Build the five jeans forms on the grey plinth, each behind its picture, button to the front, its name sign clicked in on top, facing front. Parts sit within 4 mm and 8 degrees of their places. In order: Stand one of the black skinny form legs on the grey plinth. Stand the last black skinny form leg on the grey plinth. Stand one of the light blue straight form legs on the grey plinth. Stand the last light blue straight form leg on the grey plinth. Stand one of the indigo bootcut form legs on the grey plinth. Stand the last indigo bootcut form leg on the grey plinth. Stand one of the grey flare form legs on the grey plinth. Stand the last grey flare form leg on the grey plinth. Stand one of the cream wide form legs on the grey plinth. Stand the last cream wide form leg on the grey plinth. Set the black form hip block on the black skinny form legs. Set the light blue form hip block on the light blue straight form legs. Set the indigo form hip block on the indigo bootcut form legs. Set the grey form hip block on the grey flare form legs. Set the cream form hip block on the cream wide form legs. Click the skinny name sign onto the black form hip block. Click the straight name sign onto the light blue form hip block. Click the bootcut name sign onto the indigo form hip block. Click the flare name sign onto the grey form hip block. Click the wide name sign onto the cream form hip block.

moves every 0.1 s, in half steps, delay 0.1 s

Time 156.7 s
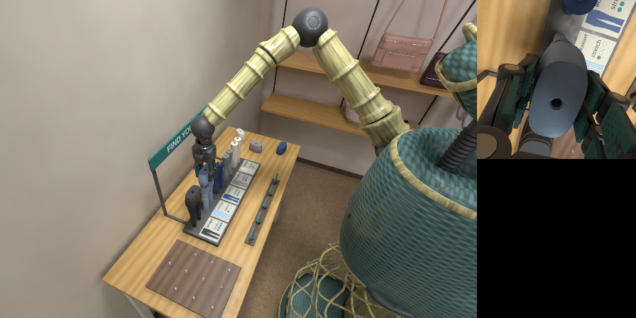C542 R473683430500600500592500461046e560550468

hold
R502500502
R503500505
hold
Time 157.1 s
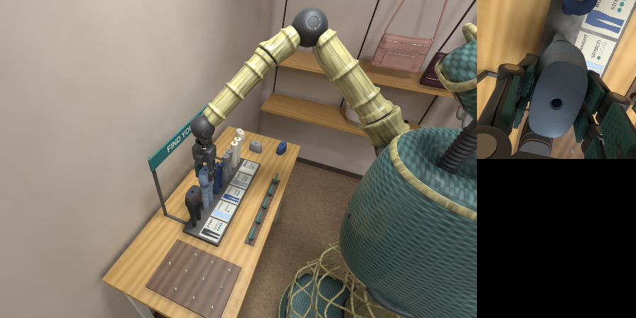C542 R474683430500600500592500461046e560550468

hold
hold
R502504500
R502508500
R502516500500498500500
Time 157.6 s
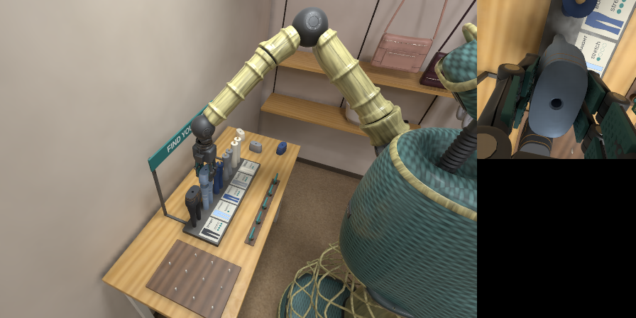C542 R474683430500600500592500461046e560550468

R500520498
R500522498
R500518500
R502514500
